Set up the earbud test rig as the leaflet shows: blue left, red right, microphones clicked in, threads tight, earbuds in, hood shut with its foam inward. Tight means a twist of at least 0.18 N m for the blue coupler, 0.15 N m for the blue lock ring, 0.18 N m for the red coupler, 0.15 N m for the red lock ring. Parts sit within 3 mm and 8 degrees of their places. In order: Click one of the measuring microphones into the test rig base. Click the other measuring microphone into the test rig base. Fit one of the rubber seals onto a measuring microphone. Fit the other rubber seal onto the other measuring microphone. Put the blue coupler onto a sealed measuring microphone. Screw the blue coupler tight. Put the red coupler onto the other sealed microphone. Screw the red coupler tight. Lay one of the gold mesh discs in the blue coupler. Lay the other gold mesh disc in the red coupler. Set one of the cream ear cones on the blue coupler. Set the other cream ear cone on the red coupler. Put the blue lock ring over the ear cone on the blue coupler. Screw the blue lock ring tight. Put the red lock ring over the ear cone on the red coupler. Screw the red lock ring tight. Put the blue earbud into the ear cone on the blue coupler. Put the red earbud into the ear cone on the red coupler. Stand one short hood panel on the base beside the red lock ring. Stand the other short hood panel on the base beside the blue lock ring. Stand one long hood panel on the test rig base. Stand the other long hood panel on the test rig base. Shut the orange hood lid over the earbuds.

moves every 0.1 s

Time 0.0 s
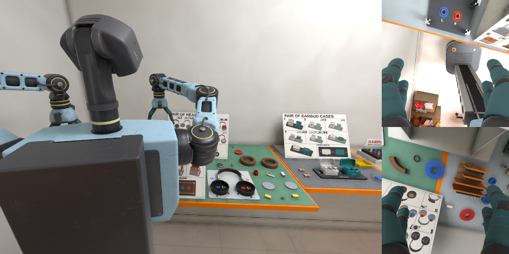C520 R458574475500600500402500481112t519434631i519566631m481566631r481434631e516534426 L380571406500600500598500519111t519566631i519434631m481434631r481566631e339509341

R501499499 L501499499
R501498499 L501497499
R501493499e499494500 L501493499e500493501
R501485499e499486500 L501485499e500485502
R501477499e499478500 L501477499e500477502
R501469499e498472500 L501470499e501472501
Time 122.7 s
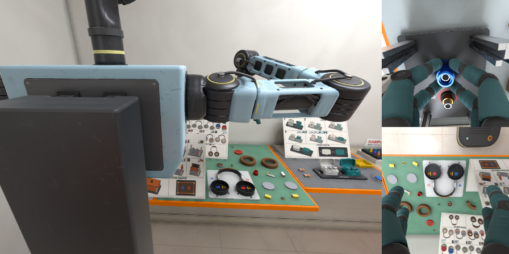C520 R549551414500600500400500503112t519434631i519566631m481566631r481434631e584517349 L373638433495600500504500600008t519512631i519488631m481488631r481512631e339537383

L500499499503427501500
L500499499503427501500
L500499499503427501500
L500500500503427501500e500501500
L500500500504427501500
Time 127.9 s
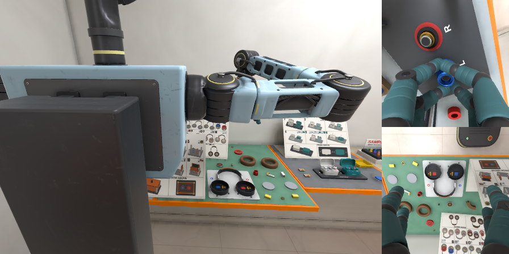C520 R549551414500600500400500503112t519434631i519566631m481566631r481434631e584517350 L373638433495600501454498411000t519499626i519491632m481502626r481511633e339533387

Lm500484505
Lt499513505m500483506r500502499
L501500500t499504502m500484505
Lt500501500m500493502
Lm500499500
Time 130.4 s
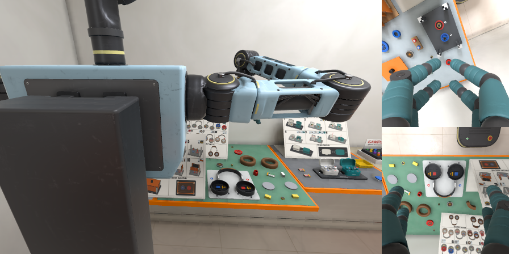C520 R549551414500600500400500503112t519434631i519566631m481566631r481434631e584517350 L373568433495600501454499411011t518514631i519486632m481486631r481514631e331517370

hold
hold
hold
B502499499
B507494495
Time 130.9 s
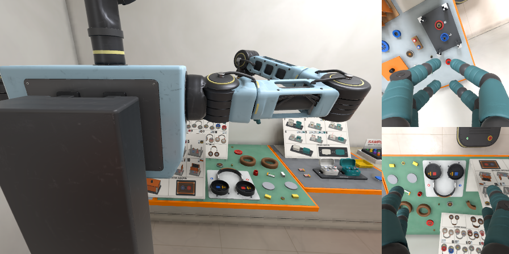C520 R549551414500600500400500504112t519434631i519566631m481566631r481434631e584517350 L373568433495600501454498411011t518514631i519486632m481486631r481514631e331517371

B514487489
B521479483
L504499504499500500500 B529473478
B535467473
B540462468
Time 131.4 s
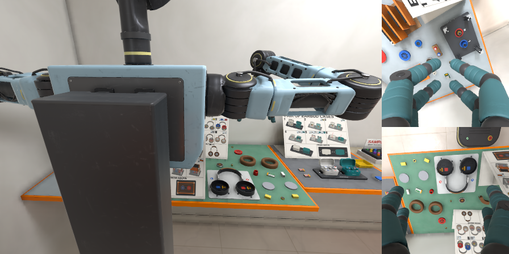C520 R568551420500600500401500511112t519434631i519566631m481566631r481434631e597517353 L394568452495600501447498415011t518514631i519486632m481486631r481514631e345517390

B545457464
B548453462
B550451460
B551450459
B552449459
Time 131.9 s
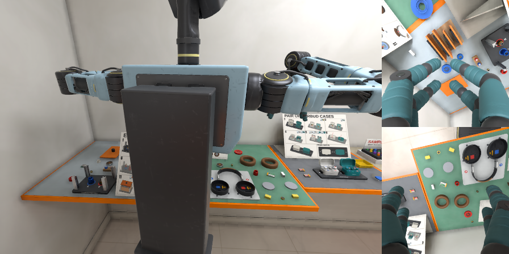C520 R605551427500600500403500525112t519434631i519566631m481566631r481434631e623517356 L438568484495600501436498423011t518514631i519486632m481486631r481514631e380517428

B551450460
B549453461
B546456464
B541460467
B536465471
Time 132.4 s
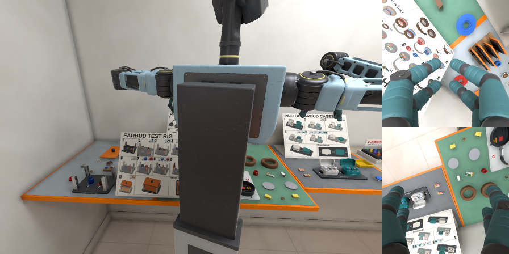C520 R641552429500600500407500537112t519434631i519566631m481566631r481434631e650517356 L482568507495600502427498432011t518514631i519486632m481486631r481514631e418517459

B530472476
B524478482
B516485488
B509492493
hold
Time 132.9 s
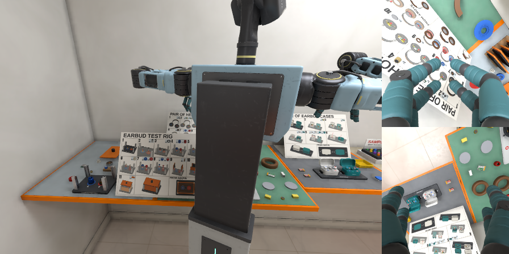C520 R655552428500600500409500542112t519434631i519566631m481566631r481434631e662517355 L500568514495600502423498436011t518514631i519486632m481486631r481514631e436517472

hold
hold
hold
hold
hold
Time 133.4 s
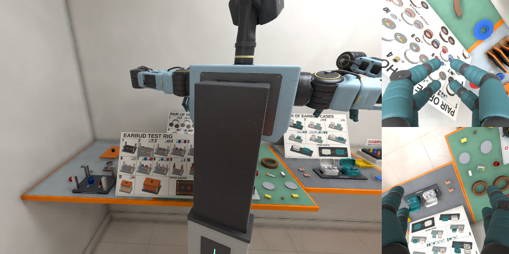C520 R654551428500600500409500542112t519434631i519566631m481566631r481434631e662517355 L499568514496600502423498436011t518514631i519486632m481486631r481514631e437517472

hold
hold
L501500498500499500500t500501500i500499499m500499500r500501500
L509504500500495500500t500513500i500487499m500487500r500513500
L519510503500490501500
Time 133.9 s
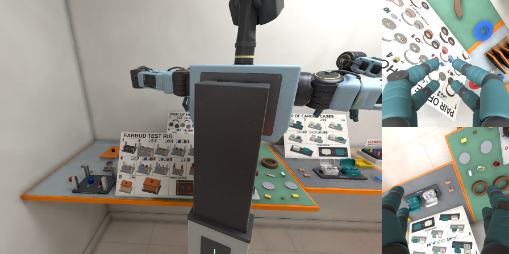C520 R654551428500600500409500542112t519434631i519566631m481566631r481434631e662517355 L500568513495600502425498434023t518520631i519481631m481480631r481519631e437517473

L535519507500481502500i500489500
L549527509500473502500
L561533511500466502500
L569538512500462502500
L574540513500459502500
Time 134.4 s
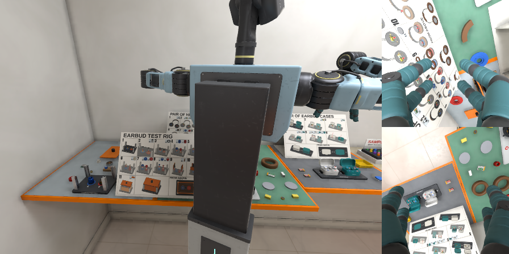C520 R654551428500600500409500542112t519434631i519566631m481566631r481434631e662517355 L517580502491600501457498410037t518527631i519473631m481473631r481527631e446519482

L575541513500458503500e512515569
L576541513500458502500
L576541513500458502500
L576541513499458502500
L575541513499458502500
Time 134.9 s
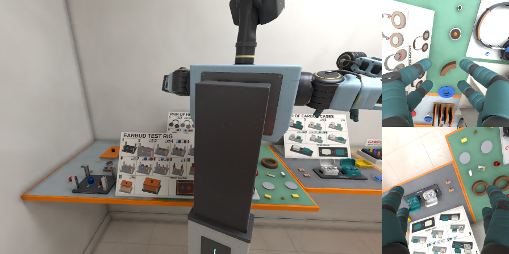C520 R654551428500600500409500542112t519434631i519566631m481566631r481434631e662517355 L542596484487599497512499401037t518527631i519473631m481473631r481527631e471527496

L575541512499458501500
L575541513499458501500
L575541513499458500500
L575541513498458500500
L574541513498458500500
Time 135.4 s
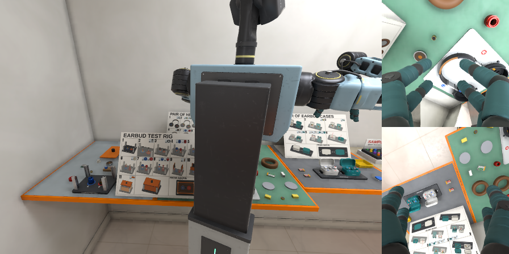C520 R654551428500600500409500542112t519434631i519566631m481566631r481434631e662517355 L566613467487599489564500423037t518527631i519473631m481473631r481527631e499541495

L574540513498458500500
L570538512499460500500
L564535511499463499500
L547532508500472499500
L530527505501482499500
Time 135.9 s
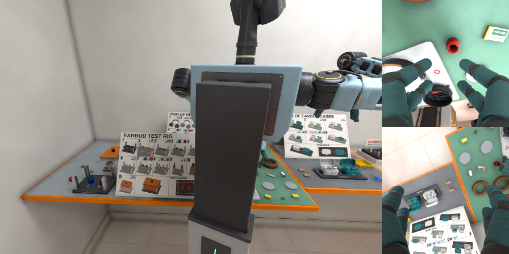C520 R654551428500600500409500542112t519434631i519566631m481566631r481434631e662517355 L587627452491598482593501462037t518527631i519473631m481473631r481527631e519553483

L514519502501491499500
hold
hold
hold
hold
hold
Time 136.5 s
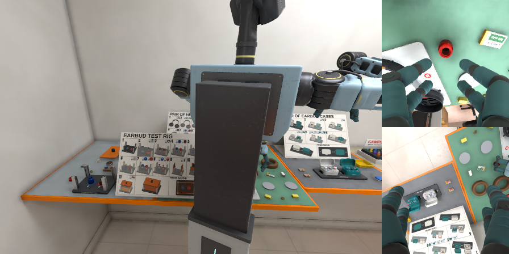C520 R654551428500600500409500542112t519434631i519566631m481566631r481434631e662517355 L589631451493598481594500467037t518527631i519473631m481473631r481527631e521556480

L499505500
L499512501
L499518501
L499521500
L499522499
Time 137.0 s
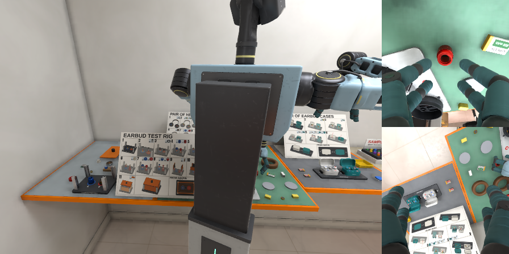C520 R654551428500600500409500542112t519434631i519566631m481566631r481434631e662517355 L590637452493598481594500467037t518527631i519473631m481473631r481527631e522557478

L499520499
L499513499
L499507499
hold
hold
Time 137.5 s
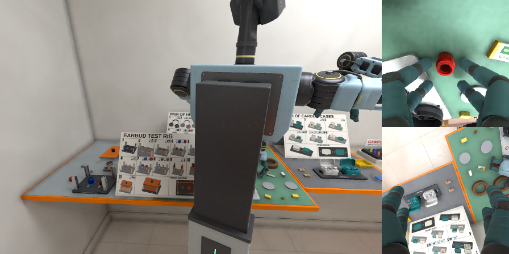C520 R654551428500600500409500542112t519434631i519566631m481566631r481434631e662517355 L590641452493598481594500467037t518527631i519473631m481473631r481527631e523559476

hold
Lt500495500i500505500m500505500r500495500
hold
Li500505500m500505500r500495500
Lt500496500i500505500m500506500r500495500
Lt500496500i500505500m500505500r500495500
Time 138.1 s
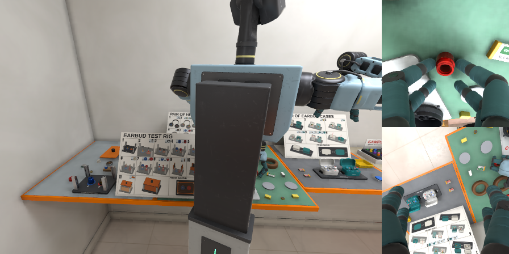C520 R654551428500600500409500542112t519434631i519566631m481566631r481434631e662517355 L590641452493598481594500467025t518521631i519479631m481479631r481521631e523559476

Lt500496500i500505500m500505500r500495500
Lt500496500i500502500m500505500r500495500
Lt500501500i500500499m500505500r500495500
Lm500505500r500495500
Lm500505500r500495500
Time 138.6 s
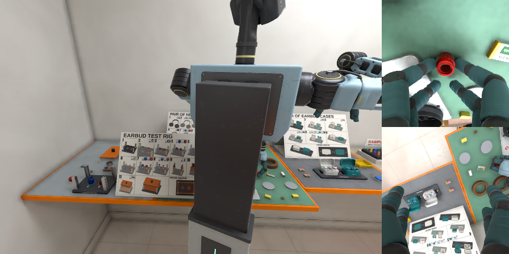C520 R654551428500600500409500542112t519434631i519566631m481566631r481434631e662517355 L590641452493598481594500467024t518521631i519480631m481486631r481514631e523559476

Lm500505500r500495500
Li500499500m500505500r500495500
Lm500505500r500495500
Lm500505500r500495500
Lt500499500i500501500m500502499r500498499
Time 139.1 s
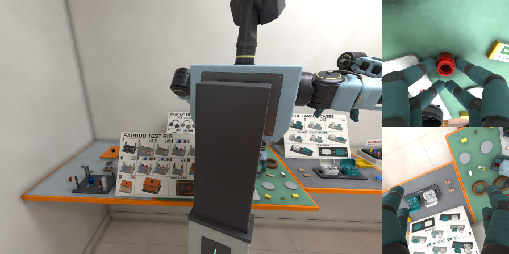C520 R654551428500600500409500542112t519434631i519566631m481566631r481434631e662517355 L590641452493598481594500467025t518521631i519479631m481493631r481507631e523559476

Lt500493498i500510497m500510495r500491495
Lt500495500i500504501m500503500r500497500
Lt500499500i500501500m500502499r500498499
Lt500494498i500510497m500511495r500489495
Lt500488495i500520492m500520489r500480489
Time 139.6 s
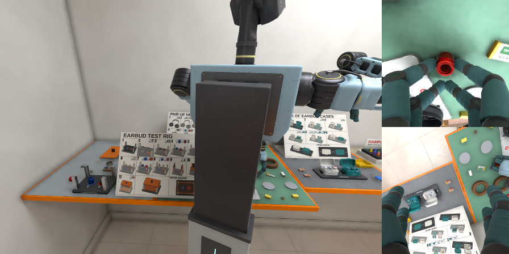C520 R654551428500600500409500542112t519434631i519566631m481566631r481434631e662517355 L590641452493598481594500467021t518518631i519481631m481494631r481506631e523559476

Lt500485493i500524489m500523486r500477486
Lt500485494
hold
Li500524489
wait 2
L500497499
L500495499
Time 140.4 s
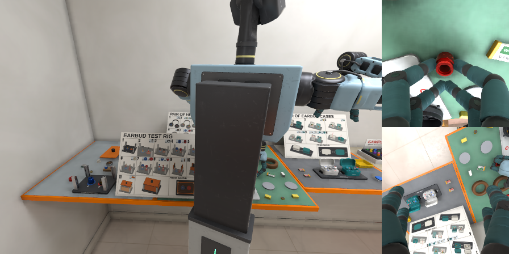C520 R654551428500600500409500542112t519434631i519566631m481566631r481434631e662517355 L590641452493598481594500467019t518517630i519482631m481495630r481505630e523559476

L500489499
L499482498
L499470498
L499458498
L499450499
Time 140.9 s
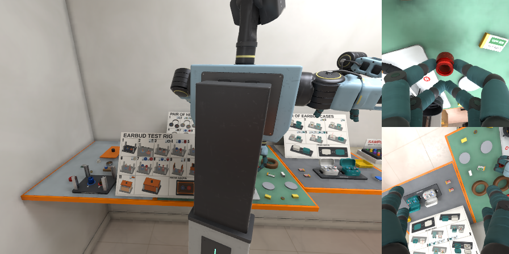C520 R654551428500600500409500542112t519434631i519566631m481566631r481434631e662517355 L589631452494598482594500467019t518517630i519482631m481495630r481505630e522556479

L499446499500500500500
L500445498
L500447498
L500454498
L499464499t500487496
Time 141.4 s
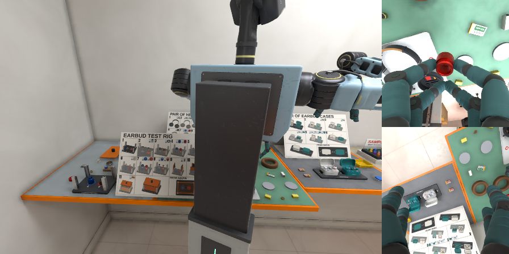C520 R654551428500600500409500542112t519434631i519566631m481566631r481434631e662517355 L590611451494598482595499467019t518517630i519482631m481495630r481505630e520549485

L499477499
hold
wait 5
L499500498
hold
hold
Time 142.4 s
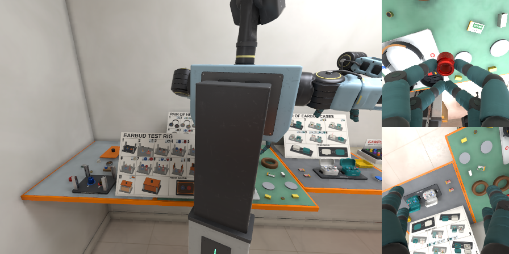C520 R654551428500600500409500542112t519434631i519566631m481566631r481434631e662517355 L589607452494598481595500467019t518518631i519482630m481495630r481505630e520546486

hold
hold
B493501506
B482502516
B468503529
B456504539
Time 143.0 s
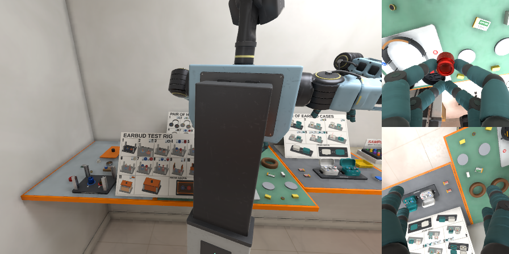C520 R650552428499600499407500538112t519434631i519566631m481566631r481434631e660517354 L584607449494598481596500471019t518518631i519482630m481495630r481505630e513546480

B446504548
B439505554
B434505559
B433505560
B436504558
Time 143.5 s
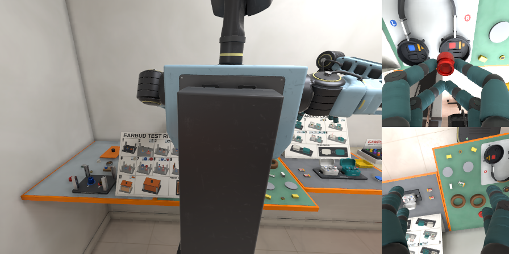C520 R626551420500600500402500519112t519434631i519566631m481566631r481434631e651517351 L557607428498598480600500490019t518518631i519482630m481495630r481505630e482546445

B441504553
B448504546
B458503537
B471502526
B485502514
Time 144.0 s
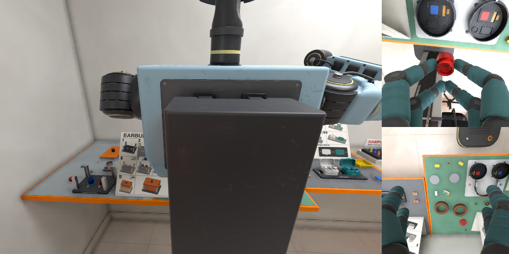C520 R609551410500600500400500504112t519434631i519566631m481566631r481434631e644517347 L540606408501598481600500505019t518518631i519482630m481495630r481505630e464546415

hold
hold
hold
hold
hold
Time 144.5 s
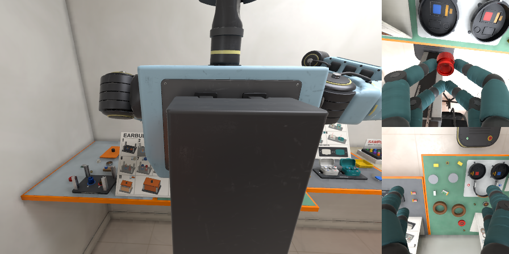C520 R609552412500600499400500503112t519434631i519566631m481566631r481434631e644517347 L540607408501598480600500506019t518518631i519482630m481495630r481505630e463546413

hold
hold
hold
hold
hold
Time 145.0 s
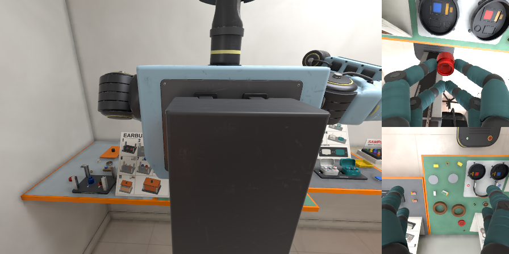C520 R609551411500600500400500504112t519434631i519566631m481566631r481434631e644517347 L540607408501598480600500506019t518518631i519482630m481495630r481505630e463546413

hold
L500497498
L499489498
L498477499
L491461497
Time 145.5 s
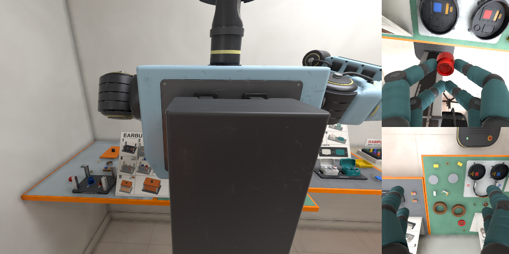C520 R609551411500600500400500504112t519434631i519566631m481566631r481434631e644517347 L540604408501598481600500506019t518518631i519482630m481495630r481505630e462545414

L482450495500498500500
L466454490500489500500
L452464487499478500500
L437478484499470500500
L426486482499467500500
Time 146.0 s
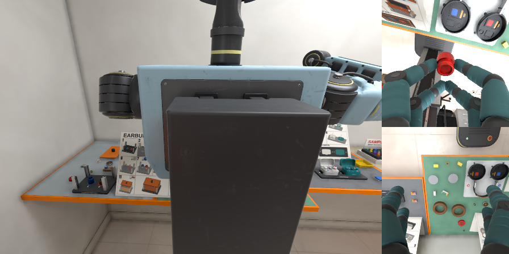C520 R609551411500600500400500504112t519434631i519566631m481566631r481434631e644517347 L527588410506598482597499524019t518518631i519482630m481495630r481505630e447540415

L419491480498466501500
L417492478498465501500
L417493478498465501500
L417493478498465501500
L416494478498466501500
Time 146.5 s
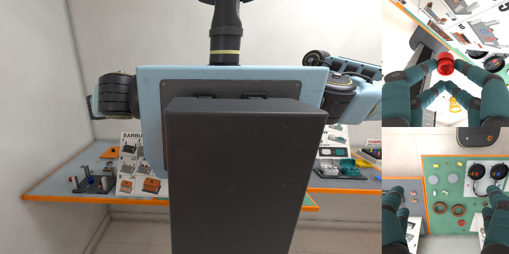C520 R609551411500600500400500504112t519434631i519566631m481566631r481434631e644517346 L495585416513598485576500565019t518518631i519482630m481495630r481505630e415536402

L416493478499466501500
L416493478499465500500
L416493478499465500500
L416493478499465500500
L416493479499465501500
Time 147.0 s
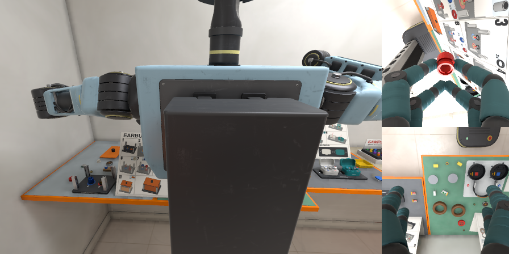C520 R608551411500600500400500504112t519434631i519566631m481566631r481434631e644517346 L462583422519598491538501593019t518518631i519482630m481495630r481505630e394526376

L417492479499466501500
L417493479499466501500
L418492479499466500500
L418492480499465500500
L418492479499465500500
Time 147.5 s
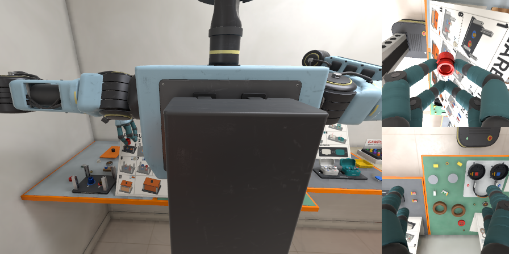C520 R608551411500600500400500504112t519434631i519566631m481566631r481434631e644517347 L429580428521598500492502600019t518518631i519482630m481495630r481505630e389517357

L418493479499465501500
L420495479499464501500
L425500481500464501500
L437513484500471501500
L451528487500480501500
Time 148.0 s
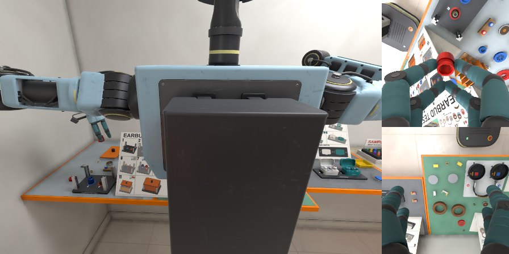C520 R608551411500600500400500504112t519434631i519566631m481566631r481434631e644517347 L398579433520598509447503585019t518518631i519482630m481495630r481505630e389514353

L469544492
L484554496
L494560498
L500562499
L502563499
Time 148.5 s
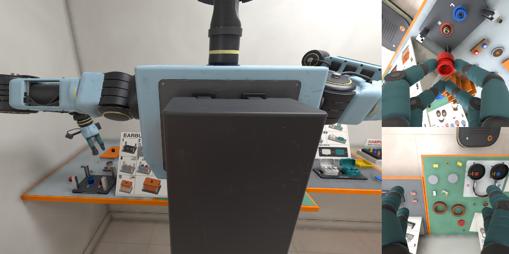C520 R608551411500600500400500504112t519434631i519566631m481566631r481434631e644517347 L389599435519598510440503580019t518518631i519482630m481495630r481505630e389519358

L503563500
L503564500
L503562500
L503554500e498522523
L503543499
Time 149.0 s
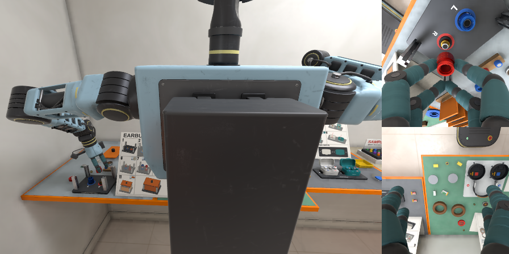C520 R608551411500600500400500504112t519434631i519566631m481566631r481434631e644517346 L389623435519598510439503580019t518518631i519482630m481495630r481505630e391528366

L502526500
hold
hold
hold
hold
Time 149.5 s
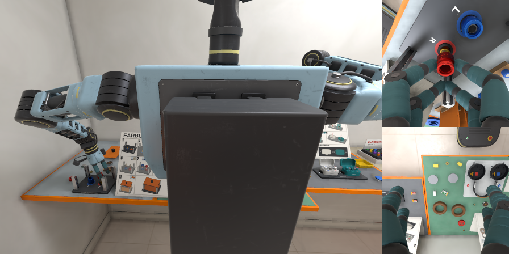C520 R608551411500600500400500504112t519434631i519566631m481566631r481434631e644517346 L389630435518598511440502580019t518518631i519482630m481495630r481505630e392530369

hold
L501500500
hold
L502502500500500501500
L504504500501499502500
L504506500
L503506499500500502500
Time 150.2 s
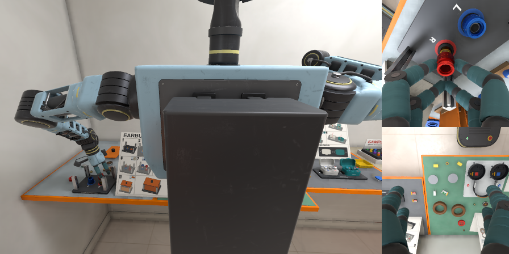C520 R608551411500600500400500504112t519434631i519566631m481566631r481434631e644517346 L390631435517598512439501579019t518518631i519482630m481495630r481505630e392531369

L501508499
L501510499
L500512499
L500511499
L501508500
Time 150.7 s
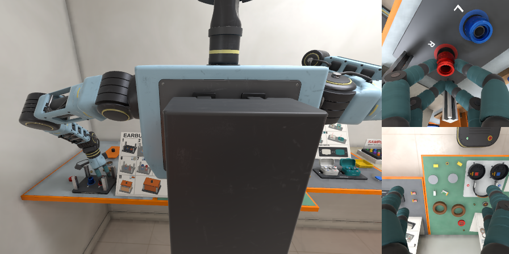C520 R608551411500600500400500504112t519434631i519566631m481566631r481434631e644517346 L390635435516598511440501580019t518518631i519482630m481495630r481505630e393533370

L501504499
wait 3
Lt500493497i500512495m500512494r500488494
Lt500499500i500499500m500500499r500500499
Lt500502500i500498500m500498500r500502500
Lt500504500i500496500m500496500r500504500
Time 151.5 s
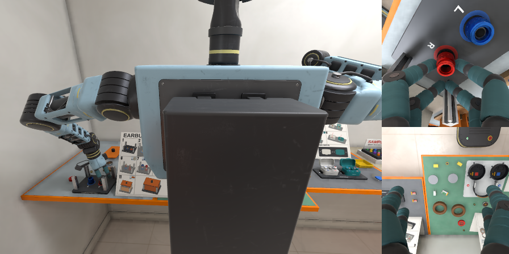C520 R608551411500600500400500504112t519434631i519566631m481566631r481434631e644517347 L390636435516598511440500580023t518520631i519481630m481493631r481507630e393533370

Lt500508500i500492500m500486500r500514500
Lt500509500i500491500m500484500r500516500
Lt500503500i500496500
Lt500498500i500501500
hold
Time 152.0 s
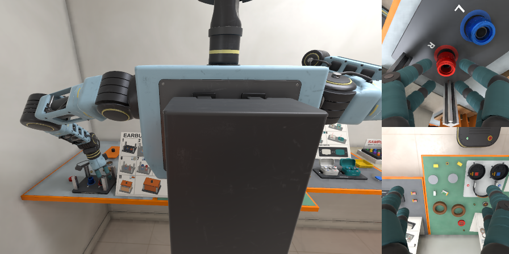C520 R608551411500600500400500504112t519434631i519566631m481566631r481434631e644517346 L390636435516598512440500580035t518526631i519474630m481477631r481523631e393533370

hold
L499500498498500501500
L497502495494500502500
L495503491490500504500
L495504490488500505500
L495503491489500504500
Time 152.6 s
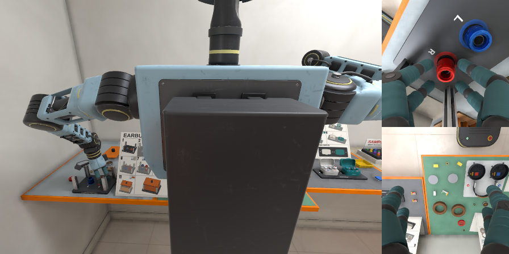C520 R608551411500600500400500504112t519434631i519566631m481566631r481434631e644517346 L388637433510599505439502580032t518524631i519476630m481476631r481524631e394534372

L497501494492500503500
hold
hold
hold
hold
hold
